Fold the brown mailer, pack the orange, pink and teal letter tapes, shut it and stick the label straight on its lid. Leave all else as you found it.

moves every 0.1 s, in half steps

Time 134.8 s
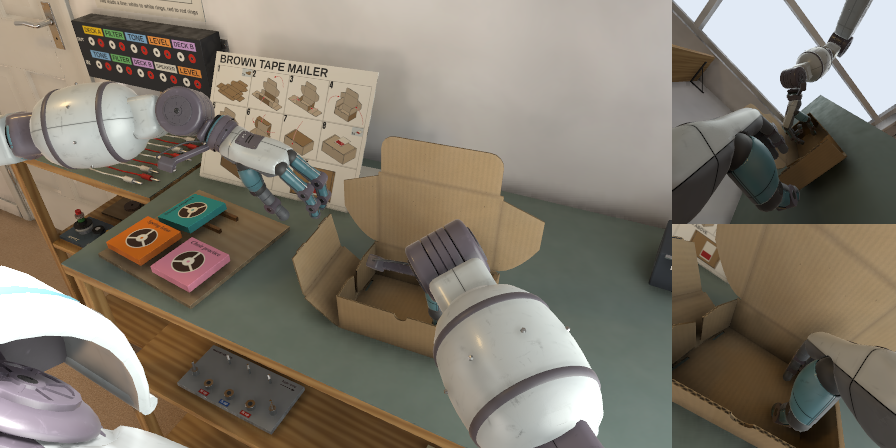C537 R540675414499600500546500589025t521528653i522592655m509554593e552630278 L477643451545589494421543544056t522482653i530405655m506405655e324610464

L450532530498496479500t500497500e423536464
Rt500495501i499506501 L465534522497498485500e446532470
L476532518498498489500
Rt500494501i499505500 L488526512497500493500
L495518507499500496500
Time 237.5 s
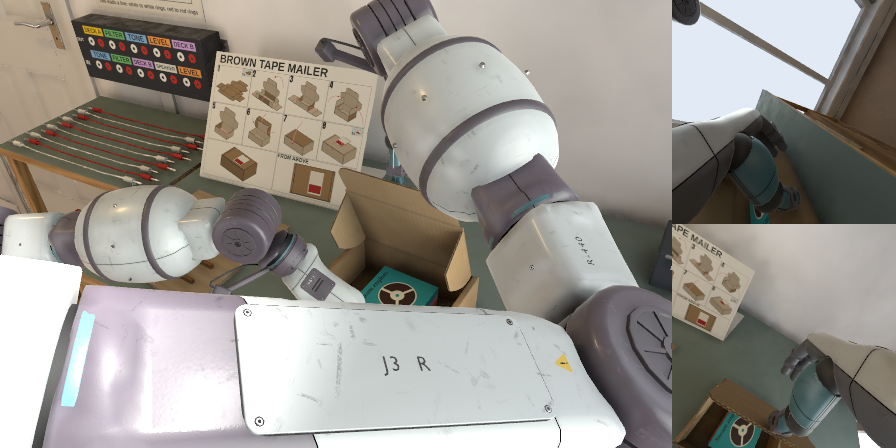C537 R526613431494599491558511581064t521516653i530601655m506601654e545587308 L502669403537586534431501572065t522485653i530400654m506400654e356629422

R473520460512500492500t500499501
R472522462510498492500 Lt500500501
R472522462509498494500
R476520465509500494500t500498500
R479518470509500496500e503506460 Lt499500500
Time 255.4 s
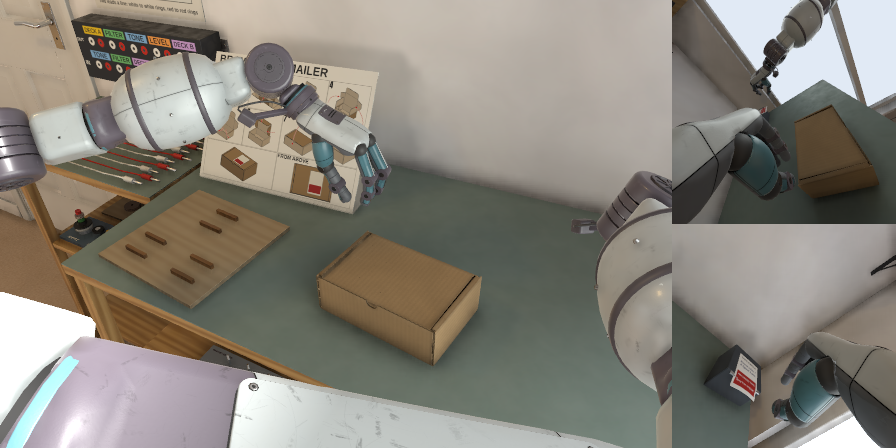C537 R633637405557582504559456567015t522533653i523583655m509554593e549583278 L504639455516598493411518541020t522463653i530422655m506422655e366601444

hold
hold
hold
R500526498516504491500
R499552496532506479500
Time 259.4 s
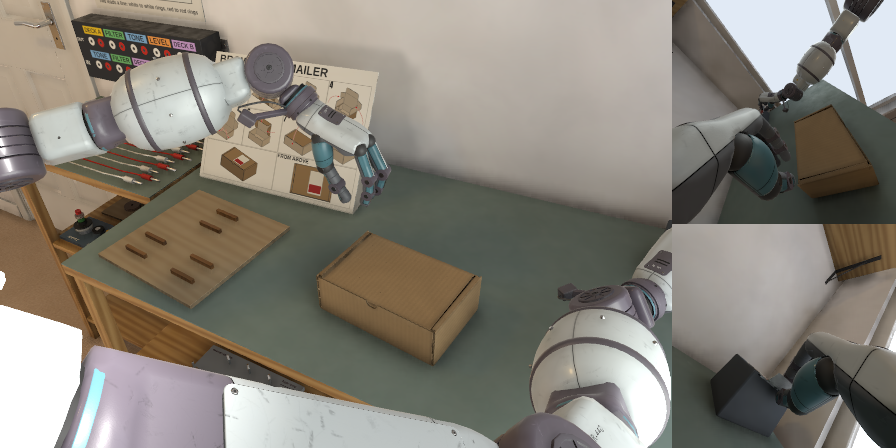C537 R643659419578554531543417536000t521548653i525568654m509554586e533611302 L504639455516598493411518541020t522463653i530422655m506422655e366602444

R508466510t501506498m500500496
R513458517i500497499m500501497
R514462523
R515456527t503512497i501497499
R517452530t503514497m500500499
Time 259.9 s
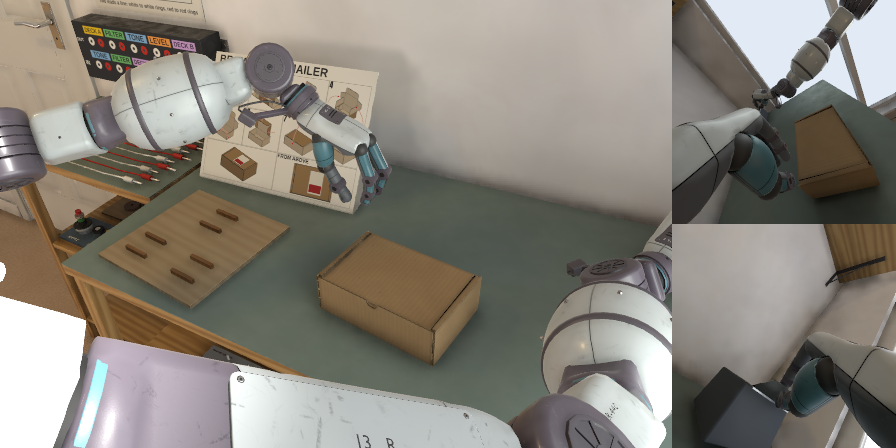C537 R647650423578554531543417536000t519544654i526563653m509555582e535607303 L504639455516598493411518541020t522463653i530422655m506422655e366601444

R517452530t503514496i500497499m500500498
R517448530t503514496i500497499m500500497
R517446530
R515438527
R514454523t502510497i501495498m500501499
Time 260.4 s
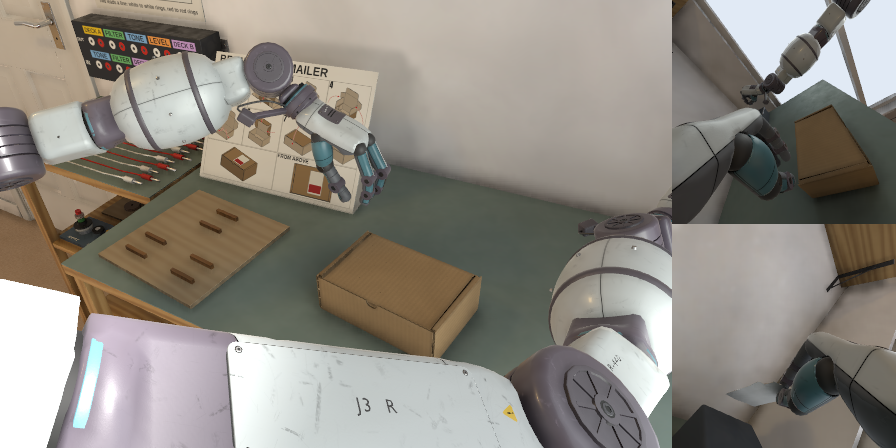C537 R651636431578554531543417536000t520549653i525564654m509555579e536602310 L504639455516598493411518541020t522463653i530422655m506422655e366601444

R512452523t502506498i501497499
R504452521t502504499i500499500m500500501e511478508
R477460514500500498500m500499503
R444474504m500499503
R418494495500502500500m500499503
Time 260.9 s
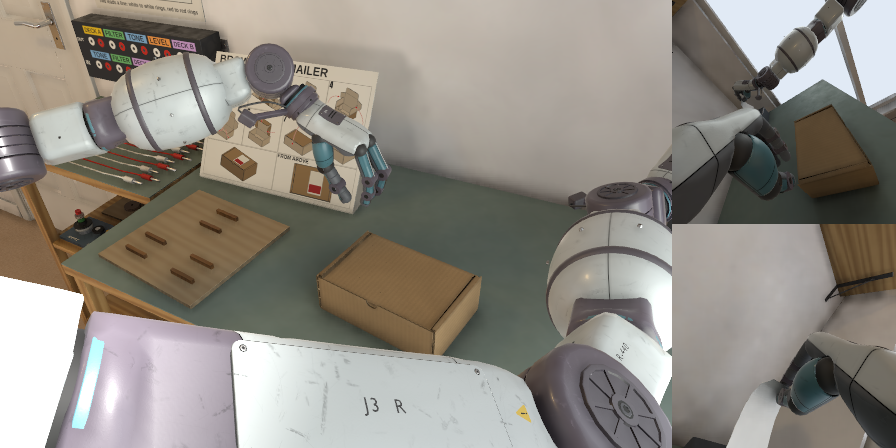C537 R644627434578554531543417536000t520549653i525565654m509555582e538600309 L504640455516598493411518541020t522463653i530422655m506422655e366601444

R408496491i501496499m500500501
R399502494500502500500t502505499i501495498e497520451
R400504492t501506498i501494497m500501498e496518457
R397504494500502500500t501507498i501494497m500501497e492520464
R398502492t501508497i501493497e491522470
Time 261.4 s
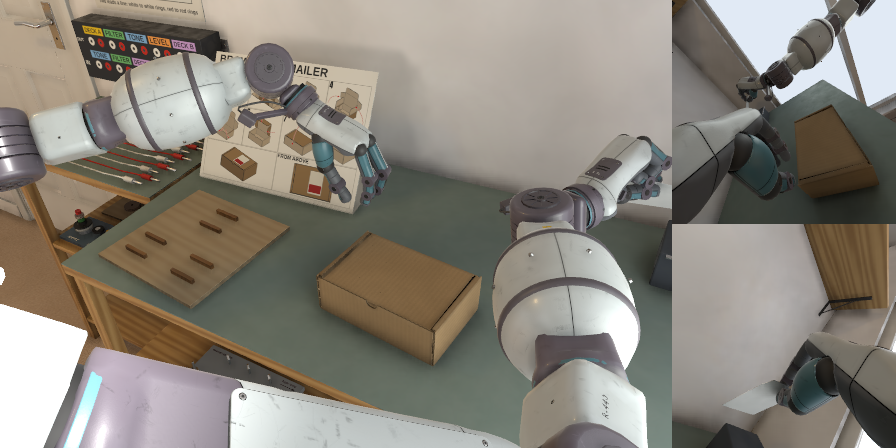C537 R618627432579554530544417535000t520549653i525565653m509556580e537605296 L504639455516598493411518541020t522463653i530422655m506422655e366601444

R398502492500502500500m500500498e488522475
R398504492500504500500e487524481
R397502494t502507498e486524487
R397506494e484526489
R397502494500502498500e481524492
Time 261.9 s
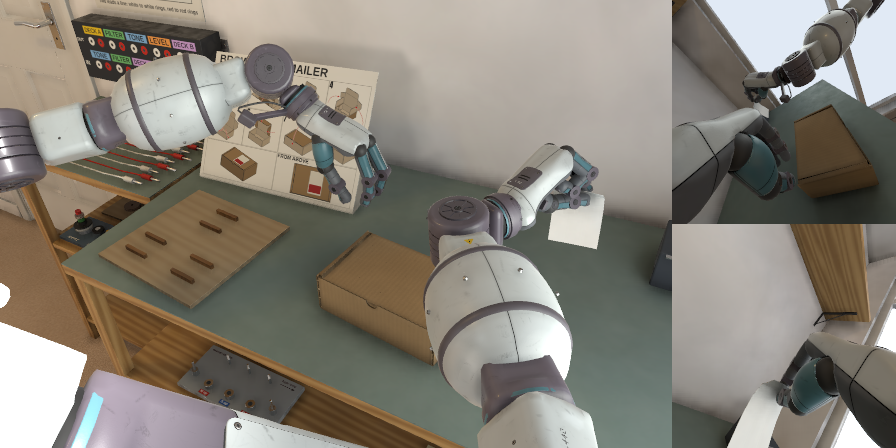C537 R590627430579554528544417534000t520549653i525565653m509556579e534612290 L504639455516598493411518541020t522463653i530422655m506422655e366602444

R397500494e480526498
R397504494500504500500e479528502
R398504492e477530506
R397500494e474530508
R397502494500504500500e471530513
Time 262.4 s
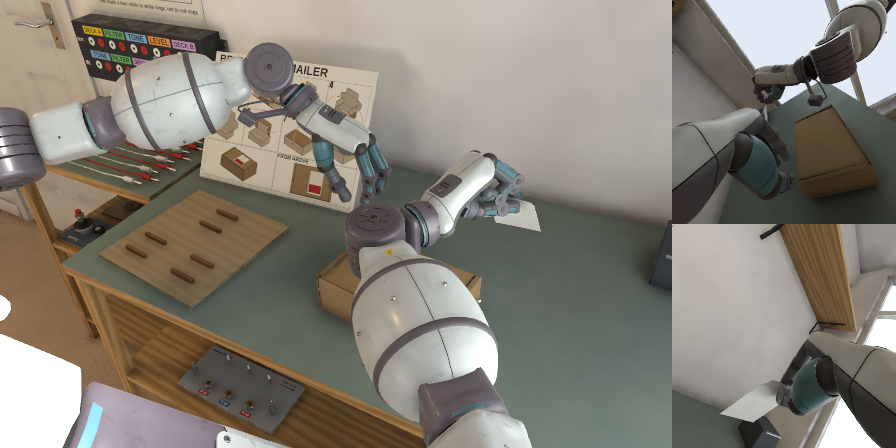C537 R562628428580554527545417533000t520549653i525565653m509556579e528619290 L504639455516598493411518541020t522463653i530422655m506422655e366601444

R398504492e470532517
R397502494e468532519
R397504494e466534520
R399502494500504500500e463534524
R410500494i501492497e463532524
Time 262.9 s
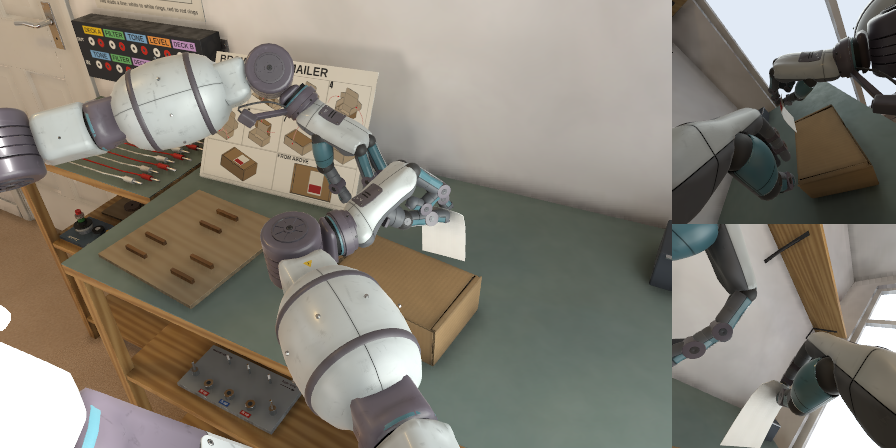C537 R535629426580554526546417533000t520549653i525565653m509556579e520627294 L504639455516598493411518541020t522463653i530422655m506422655e366602444

R421500496e467526523
R442502496e474520518
R464502498e484512511
R480500498500502500500t501505499i501493498
R490500500t501503499i500497499
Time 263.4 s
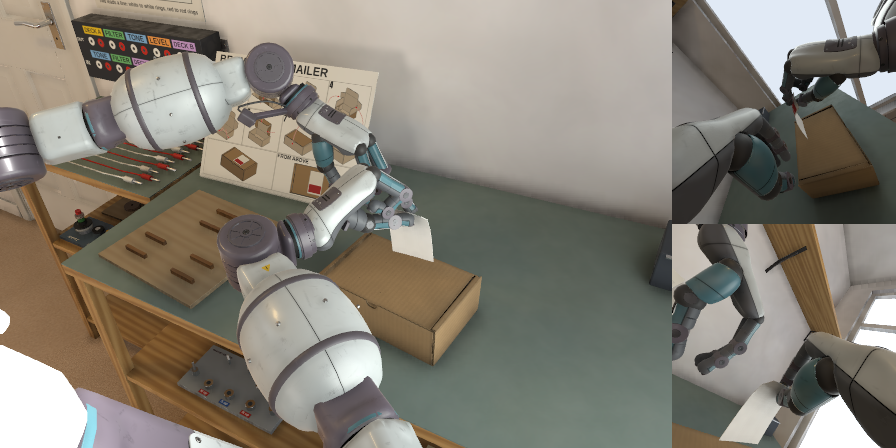C537 R524629425580554525546417532000t520549653i525564653m509556579e514632297 L504639455516598493411518541020t522463653i530422655m506422655e366601444

Ri500499500m500500502
Rm500499503
Rm500499503
Rm500500503
hold
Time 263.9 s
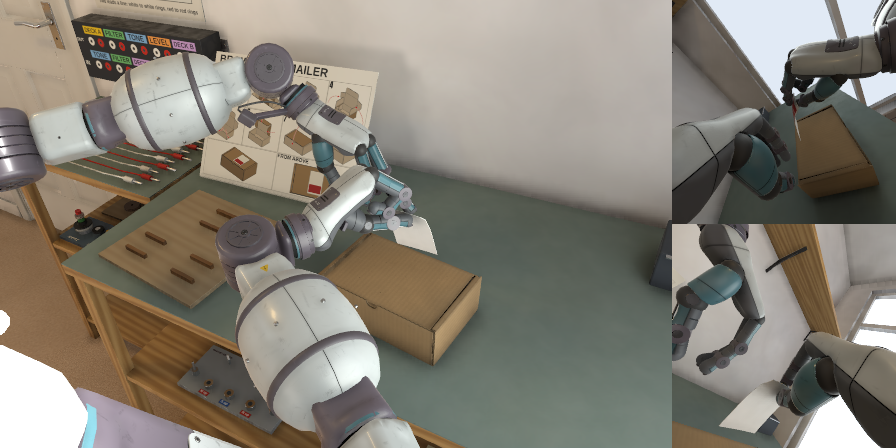C537 R523629425580554524546417532000t520549653i525565654m509555583e514632298 L504639455516598493411518541020t522463653i530422655m506422655e366601444

R504504503502496502500
R509510508505494505500
R510512510507492507500
R508510510505492507500
R505508507503494505500
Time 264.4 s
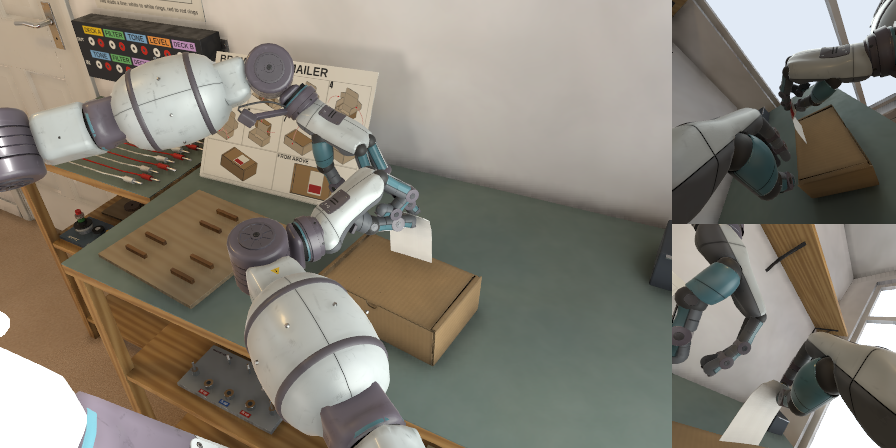C537 R525632427576557531548418531000t520549653i525565654m509555583e515632296 L504639455516598493411518541020t522463653i530422655m506422655e366601444

R503506505
R502502500502498500500
R500500500
hold
hold
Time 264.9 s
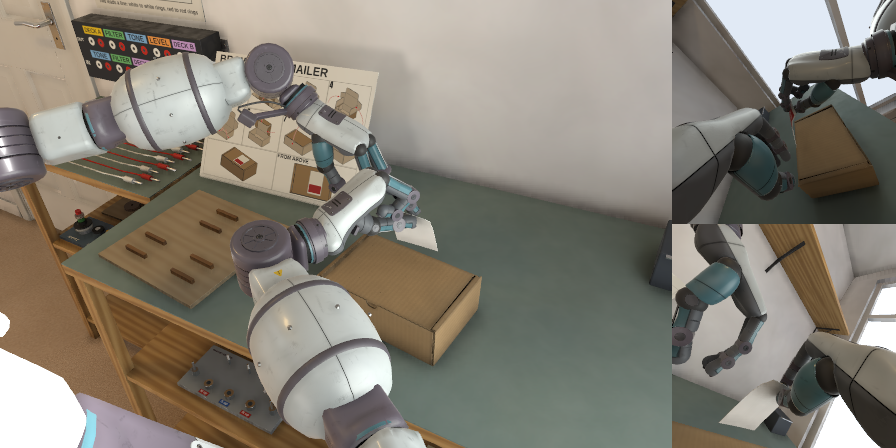C537 R526632428576557533548418531000t520549653i525565654m509555583e515631295 L504639455516598493411518541020t522463653i530422655m506422655e366601444

R498502500500504502500
R498502500500510502500
R496502499500512502500
R496502499500512502500
R498504500502512502500e488506522
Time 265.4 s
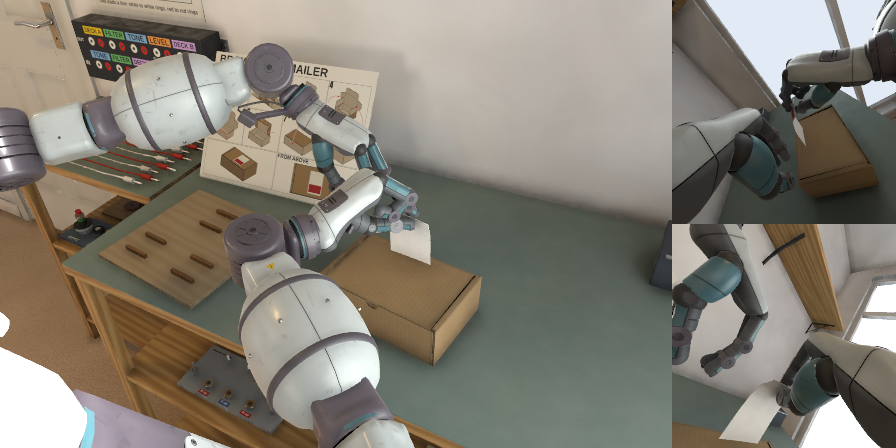C537 R525633427577558526552419527000t520549653i525565654m509555583e511634298 L504639455516598493411518541020t522463653i530422655m506422655e366601444

R498506500502510500500
R496510497500508500500
R493518493
R488520486
R485522481
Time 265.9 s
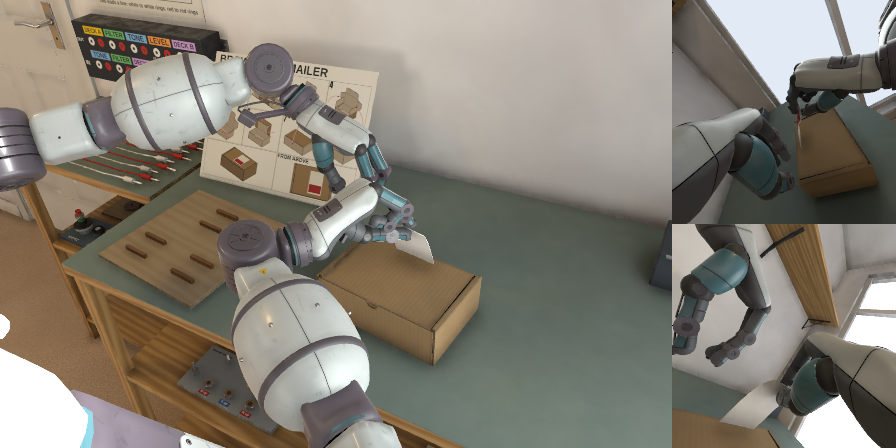C537 R523637425578558523554419524000t520549653i525565654m509555583e509636300 L504639455516598493411518541020t522463653i530422655m506422655e366601444

R484524479
R482526478
R482530478
R483532481e495506485
R487532483
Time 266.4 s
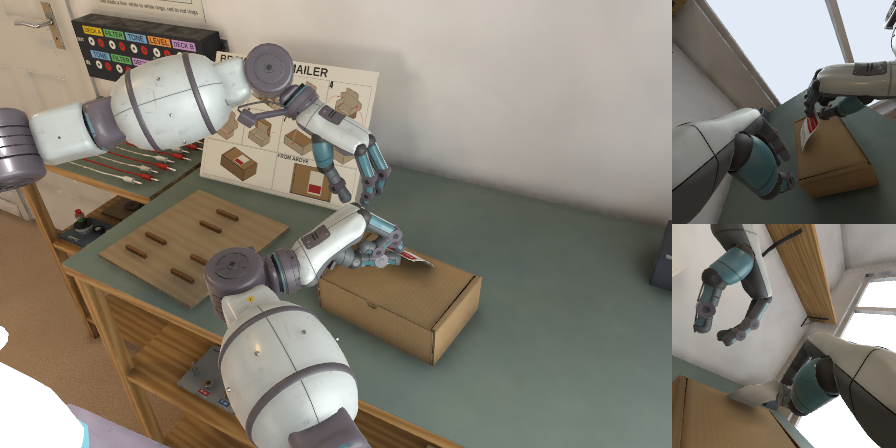C537 R518644419578558523553419524000t520549653i525565654m509555583e506638295 L504639455516598493411518541020t522463653i530422655m506422655e366602444

R488532486
R488530486
R490526488
R492522490
R492520490
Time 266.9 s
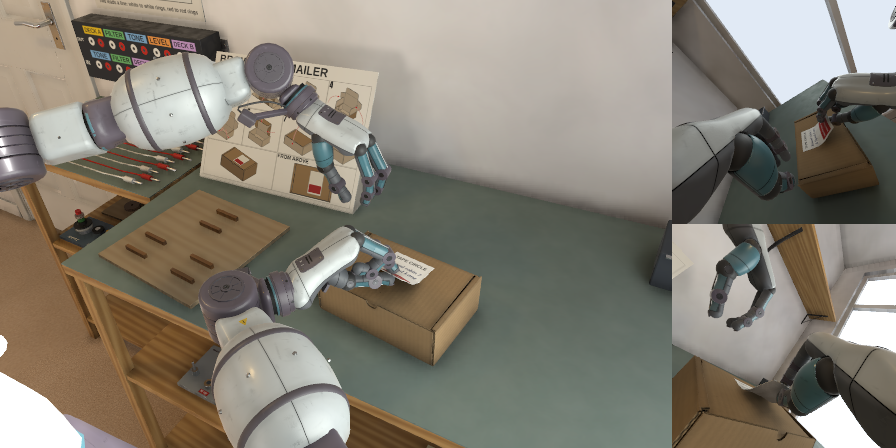C537 R516652416578558523553419524000t520549653i525565654m509555583e504640291 L504639455516598493411518541020t522463653i530422655m506422655e366601444

R493518493
R495516493
R497510495
hold
hold
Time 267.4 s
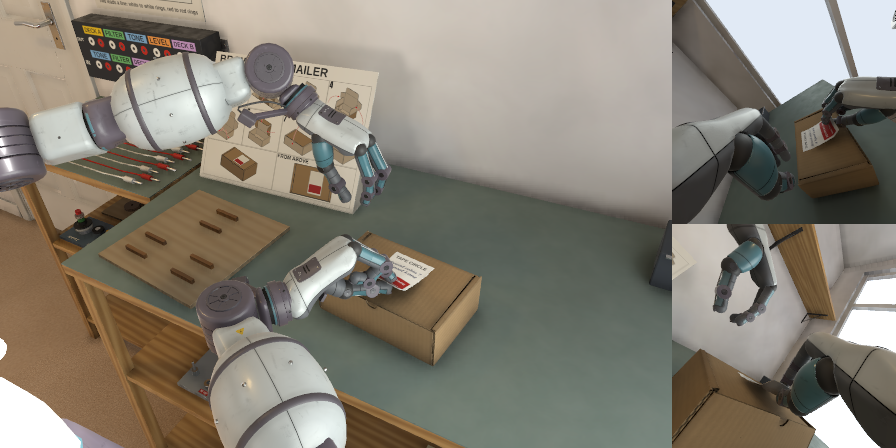C537 R515654415578558523553419524000t520549653i525565654m509555583e503641290 L504639455516598493411518541020t522463653i530422655m506422655e366601444

L523514472503504505500
L545526441506510509500
L558532425506512511500e567496488
L558530429506510511500e568492486
L555530431506510511500e570494482
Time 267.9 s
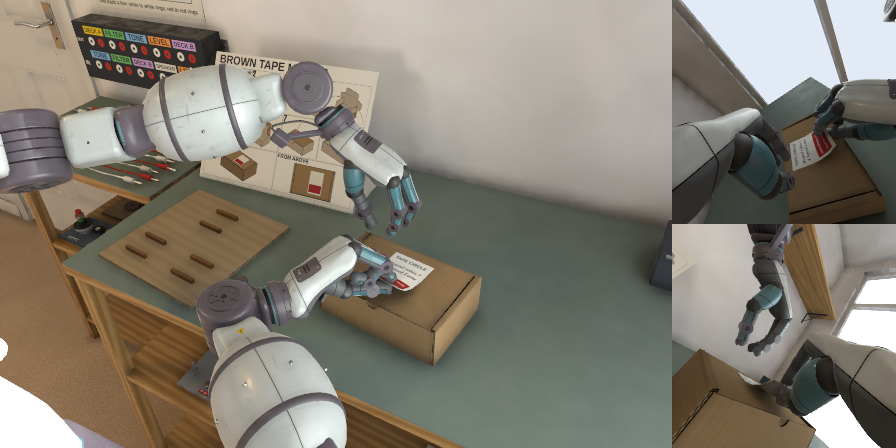C537 R515654415578558523553419524000t520549653i525566654m509555583e503641290 L516646440507600496413508549020t522463653i530422655m506422655e378601441

L553532432506510511500
L543534445506508509500
L532530459505506505500
L516532477502504502500
L506534491
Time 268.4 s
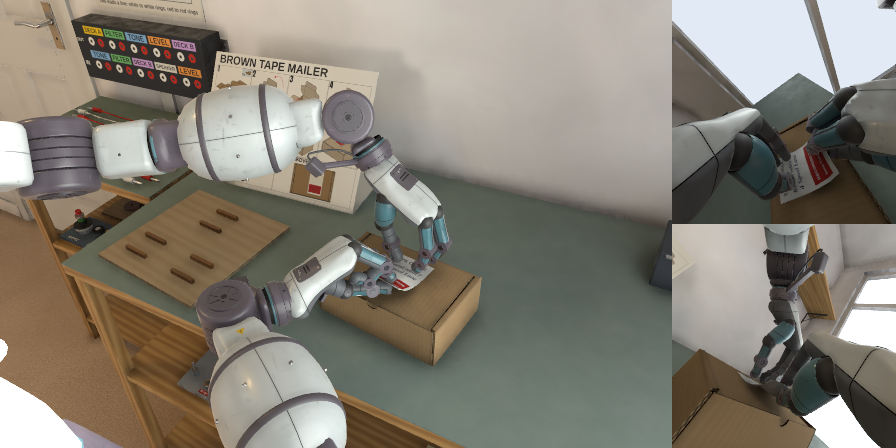C537 R515654415578558523553419524000t520549653i525566654m509555583e503641290 L524655429500600500416501555020t522463653i530422655m506422655e392602435

L500532502
L500528502
Ri501496499 L500530500t499500500
Rt501504499i501495498m500500499 L500532500500500500500t498500500
Rt500505499i501494498m500500498 L500532500t498500500
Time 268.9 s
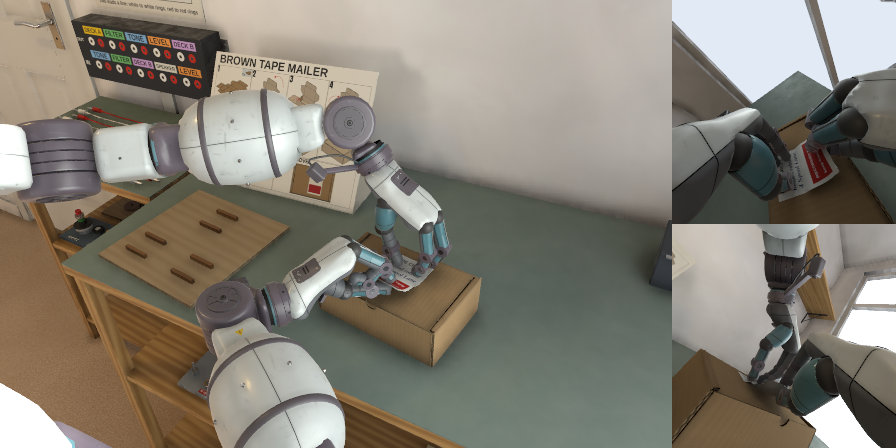C537 R514654414578558523553419524000t521548653i525565654m509555583e503641290 L524657429500600500416500554020t522463653i530422655m506422654e393602434

Rt500506499i501493497m500500497 Lm500499500
Rt500507498i501492497m500500497
Lt498499500
Rt500506499i501494498
Rt500502499i500498499m500500501 Lt497499500
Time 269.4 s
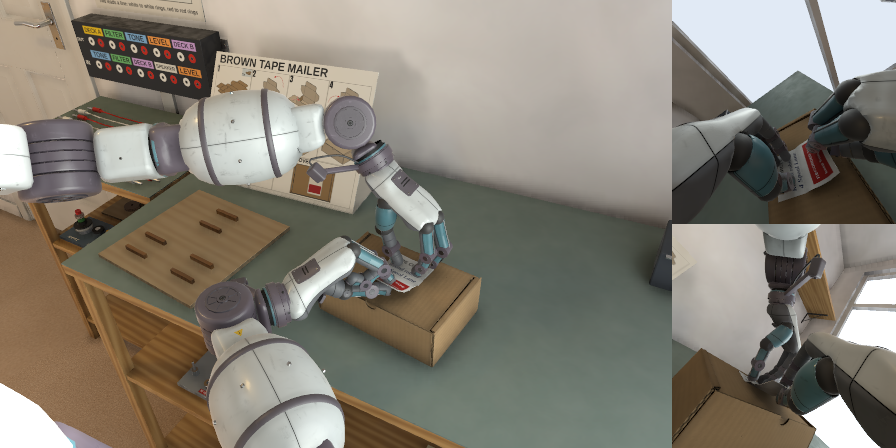C537 R514655414578558523553419524000t520549654i525565654m509555580e503641290 L524657429500600500416500554020t522463653i530422654m506422654e393602434

Rt500499500i500501500
hold
Rt500499500i500501500 Lt497499501
Rt500499500i500502500 Li500498501m500499501
Rt500497500i500503500
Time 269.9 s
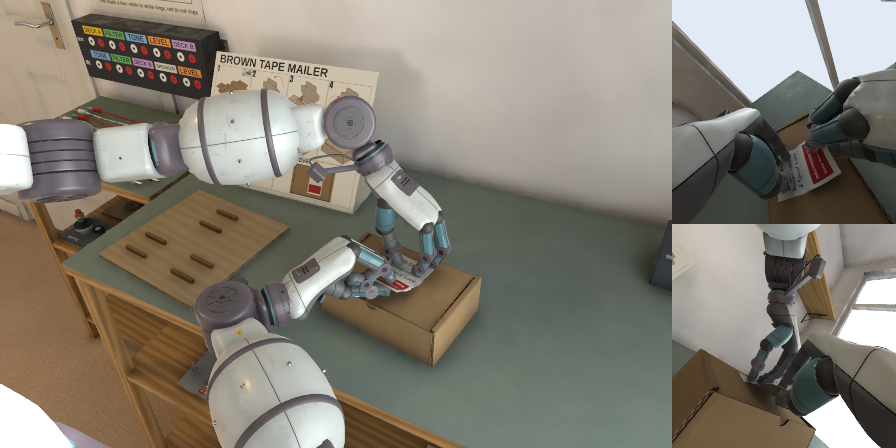C537 R514654414578558523553419524000t521546654i525567654m509555581e503641290 L524657429500600501416499554020t522462654i530422655m506421655e393602434

Rt500492500i499508501m500500503 Lt497499500i501498500m500501500
Rt500488499i498511501 Lm500501500
Rt501488499m500497506 Lm500500499
Rt501491499m500500505 Lt496499500i500499500m500499500
Ri500502500m500500503 Lm500499500
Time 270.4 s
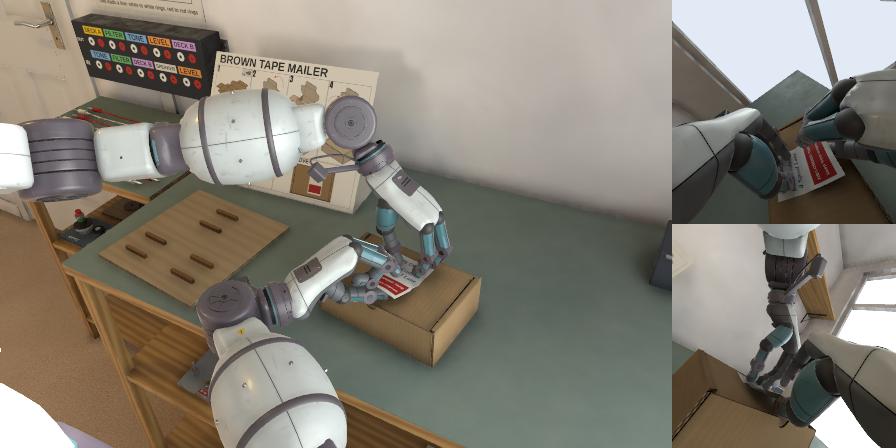C537 R515654414578558523553419524009t521537652i523578655m509554587e503641290 L524657429499600501416499554020t522462654i530421654m506421654e393602434

R496502501m500500503
R489500494t501494501i500501500m500500503 Li499500500
R482500485e502500490 Lt496499499
R478498476m500500503e503500484
R475496467t495495501m500500503e500502478
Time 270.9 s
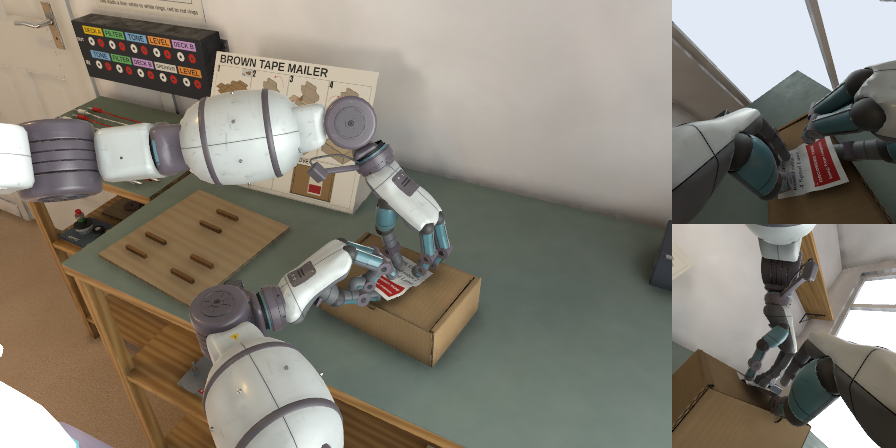C537 R512654411578558523553419523011t529535653i523579655m509554592e503641288 L524657429499600500416499554019t523461653i530422654m506422654e393602434

R471494448t491496501e492506456 Li500500501m500500501
R472488432500498502500t490496500e478514431 Lt499499500i500500501
R489482425499496504500t490499500e493502417 Lt499495499i500502499m500502499
R517476430497494506500t499503500e525478419 Lt500491498i500505499m500503499
R551468442496490509500t502505500e555450419 Lt501494499i500504499m500502499
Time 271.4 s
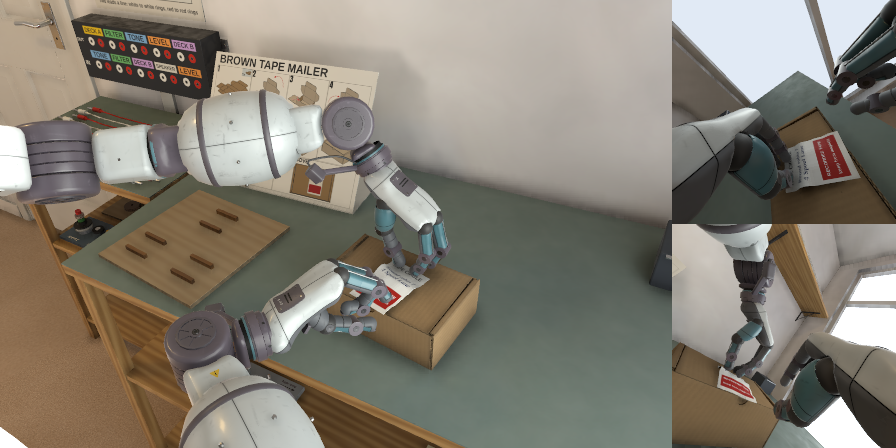C537 R510648394575561525555421526013t519534653i523579655m509554593e503640271 L524657429501600500416500554011t522457652i530426653m506424653e393603434

R572466450496486513500e573430414 L500526500t500497500i500502500
R586464453497484516500e581412413 L495508493t500499500i500499500
R586464451497484516500t501501500e579398411 L489492484t499501501m500499501
R584460450495482515500e577384410 L481484472t501503501i500498501
R578458451496482513500e572372416 L473486469t500506501i500496501m500497501
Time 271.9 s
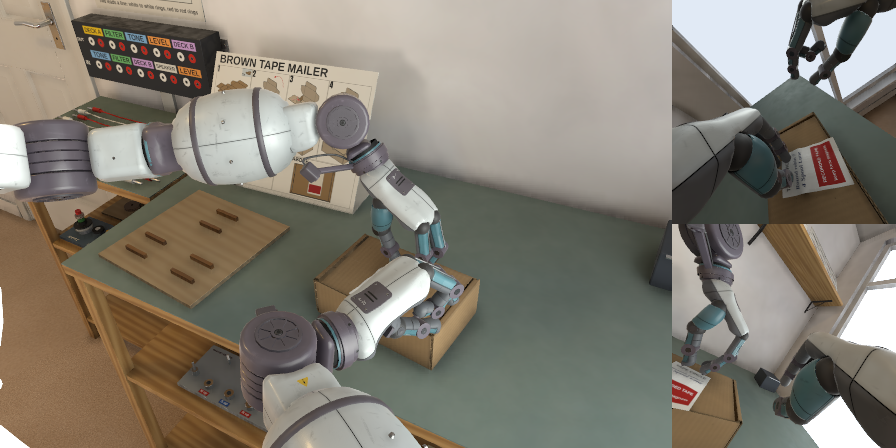C537 R532638381562571534560430538010t521537653i523579655m509554593e524616248 L522654425501600501416500554013t521458652i530425654m506424654e390603436

R567466455496486513500e558376427 L474508473t500505501
R557470464498488512500e545386441 L488518486
R543482475498492510500 L496524497
R527496485497494506500 L498532498
R516494493 L500518500
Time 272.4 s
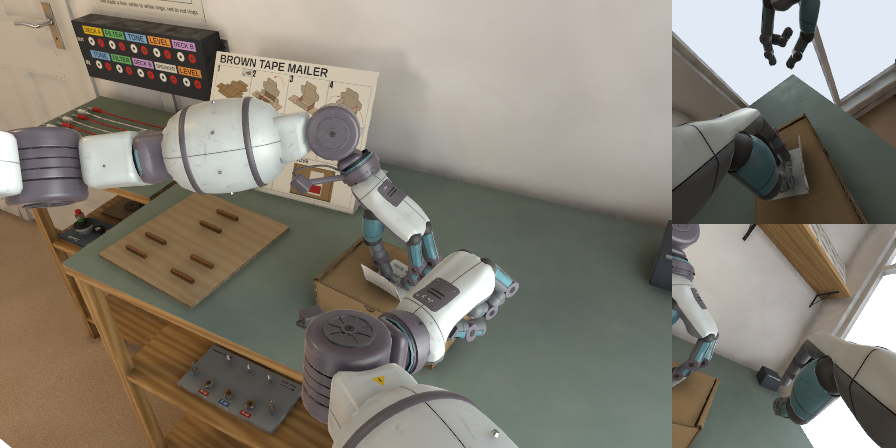C537 R543632374553576537562435545010t521537653i523579655m509554593e535590234 L519657422501600500416501554020t522462653i530422654m506421655e386606436

R509500496500498502500 L498516500t500501500
L491500492
L485486483e482494509
L478486474
L477496469
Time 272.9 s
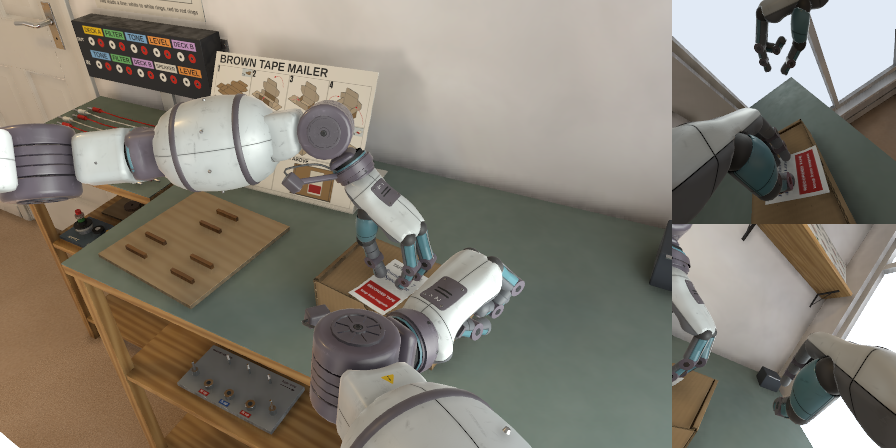C537 R544631374552576538562436545010t521537653i523579655m509554593e536587233 L515654418501600501416500554020t521462653i530422654m506421655e383605437

L480524476
L494530491
L500522500
L500512500
L500490502
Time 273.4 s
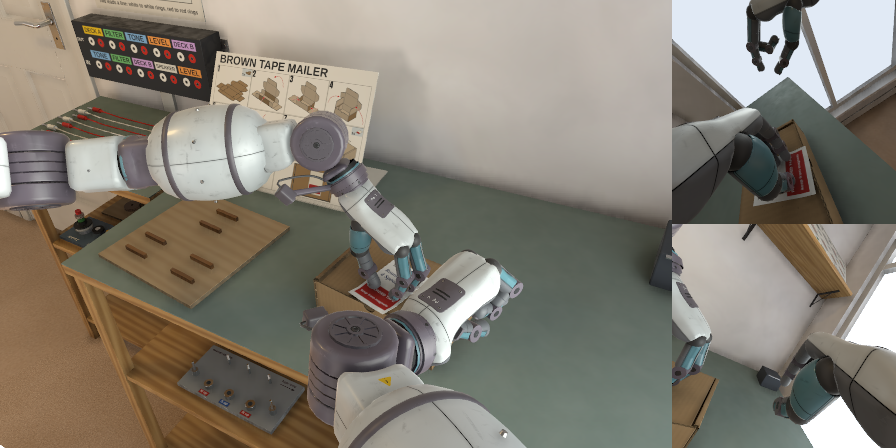C537 R544632374552577538562436545010t521537653i523579655m509554593e535588233 L513657416500600500416500554020t521462653i530422654m506421654e381607436

L498464510
L494448531497498495500
L484454552495494493500
L476472577495492493500
L475474595494490491500
